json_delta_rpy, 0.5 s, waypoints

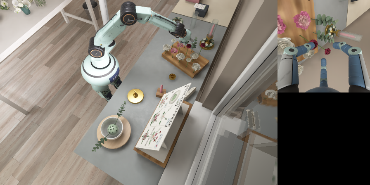R 541 452 251, 23 61 -76, 67 46 58, 58, tips 0 -37 147, 31 18 147, -32 18 147. Base. Camera 760 -616 1236, -30 40 -87, 87 49 -7

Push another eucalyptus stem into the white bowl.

{"arm": {"position": {"x": 22.4, "y": 60.2, "z": -27.3}, "rotation": {"roll": 5.7, "pitch": 0.3, "yaw": -1.1}, "thumb": {"thumb_x": 0.0, "thumb_y": -0.4, "thumb_z": 0.2}, "index": {"index_x": 0.9, "index_y": 0.9, "index_z": 0.3}, "middle": {"middle_x": 0.2, "middle_y": 0.7, "middle_z": -0.2}}}
